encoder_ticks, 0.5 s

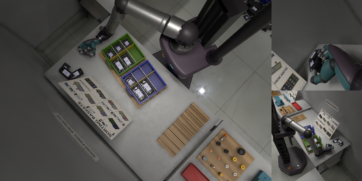R joints 55 91 6 69 106 75 -74, 577 -277 820, 62 78 -6, 78 -62 0, 31, tips 15 16 108, 16 78 109, 7 45 63, -10 43 56, -22 41 51. Torso joints 733. Base. Camera 473 262 1972, -7 -15 -99, -89 45 0
2675,3080,2116,2831,3258,2904,1205,31,15,16,108,16,78,109,7,45,63,-10,43,56,-22,41,51,733,0,0,2048

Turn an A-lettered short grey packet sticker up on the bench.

2737,3056,2030,2792,3199,2941,1260,39,15,10,117,15,84,118,7,44,68,-10,41,59,-22,41,54,732,0,0,2048
